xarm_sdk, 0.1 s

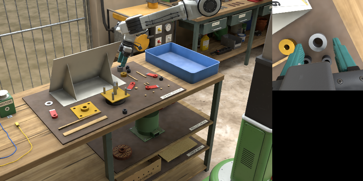R 858 157 66, 11 32 -94, 94 -34 -1, 60. Base. Camera -629 1198 903, 68 -53 -50, -62 -78 -1
arm.set_servo_cartesian([858.5, 156.9, 66.5, -179.5, -19.8, 70.0])
arm.set_gripper_position(544)
base.move(0.0, 0.0, 0.0)

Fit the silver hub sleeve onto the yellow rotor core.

arm.set_servo_cartesian([859.0, 157.2, 65.2, -179.9, -19.9, 70.1])
base.move(0.1, 0.0, 0.0)
